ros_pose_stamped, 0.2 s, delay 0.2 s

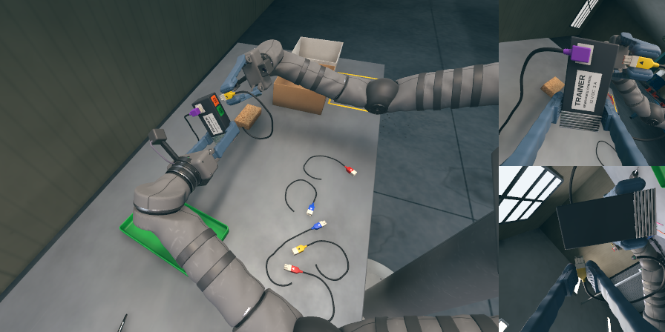R 659 66 302, -11 98 15, -51 8 -85, 13. L 677 99 203, 15 -97 -18, -85 -22 48, 55. Camera 387 438 613, 34 -53 -78, -86 -50 -3
right_pose: {position: {x: 0.6595, y: 0.0661, z: 0.3020}, orientation: {x: -0.637, y: 0.136, z: 0.237, w: 0.721}}
right_gripper: {position: 0.0129}
left_pose: {position: {x: 0.6767, y: 0.0992, z: 0.2026}, orientation: {x: 0.690, y: -0.335, z: 0.366, w: 0.527}}
left_gripper: {position: 0.0552}

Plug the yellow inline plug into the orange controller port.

right_pose: {position: {x: 0.6615, y: 0.0676, z: 0.3007}, orientation: {x: -0.632, y: 0.126, z: 0.249, w: 0.723}}
right_gripper: {position: 0.0001}
left_pose: {position: {x: 0.6766, y: 0.0992, z: 0.2031}, orientation: {x: 0.689, y: -0.335, z: 0.367, w: 0.527}}
left_gripper: {position: 0.0455}
